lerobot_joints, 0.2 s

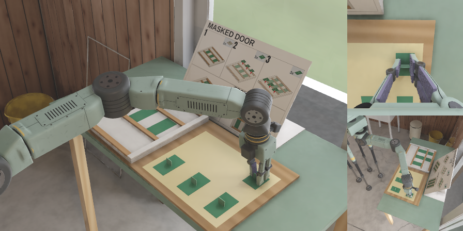R joints -17 98 93 64 90 85 -59, 894 -156 32, 18 4 -98, 22 -98 0, 21. Torso joints 617. Camera 273 -821 854, 39 72 -58, 88 -48 -1
{"j1.pos": -17.0, "j2.pos": 97.9, "j3.pos": 93.0, "j4.pos": 63.5, "j5.pos": 90.3, "j6.pos": 85.4, "j7.pos": -59.3, "grip.pos": 18, "t1.pos": 617.2}

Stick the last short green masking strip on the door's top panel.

{"j1.pos": -22.7, "j2.pos": 96.0, "j3.pos": 89.6, "j4.pos": 68.5, "j5.pos": 88.8, "j6.pos": 80.4, "j7.pos": -59.6, "grip.pos": 0, "t1.pos": 617.1}
